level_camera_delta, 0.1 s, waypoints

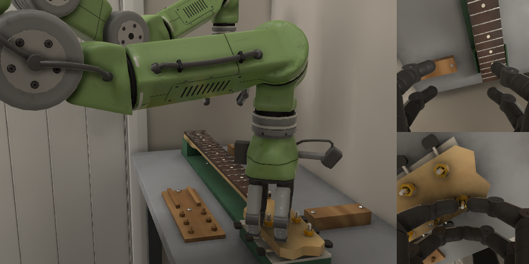R 102 307 622, 0 100 0, -26 0 -97, 7, tips 17 -12 132, 18 12 132, -18 5 130, -18 -6 129. L 62 207 1162, 0 100 0, -100 0 3, 66, tips 19 41 146, 18 -41 146, -18 -41 146, -18 41 146. Base. Camera 1222, 0 24 97, 100 0 0

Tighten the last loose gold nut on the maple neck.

R500502500500499500503t500498500i500501500m500501499r500499500 L500500501500500500501t500500500i500499500m500499500r500501500 B501501500
